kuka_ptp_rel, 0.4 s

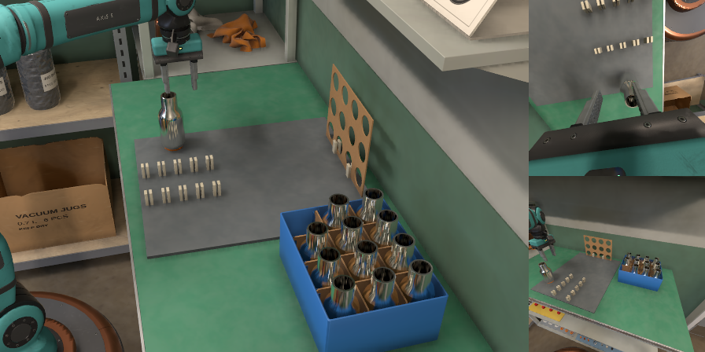R joints -31 -5 99 -1 86 -60, 530 279 217, 1 -1 -100, -100 -1 -1, 54. Base. Camera 389 -1082 937, 20 78 -59, 97 -25 0

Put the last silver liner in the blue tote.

PTP_REL {A1 -2.92, A2 0.46, A3 -0.27, A4 0.00, A5 -0.20, A6 2.92}
